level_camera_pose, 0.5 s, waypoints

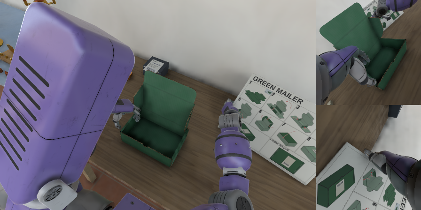R 426 689 534, 86 43 26, -39 23 89, 0, tips 64 96 80, 23 81 105, 4 84 112, -13 78 106. L -82 645 436, 10 100 -2, -85 7 -52, 60, tips 15 -9 124, 23 -85 125, 6 -84 125, -10 -40 66. Base. Camera 788, 5 77 64, 100 -6 0
R607672383586543526461523589000t500500500i500500500m500500500r500500500 L479661359510600498415507448060t500500500i500500500m500500500r500500500 B500500500

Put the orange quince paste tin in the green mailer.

R600672375583543535453523585000t499501499 Li500499500
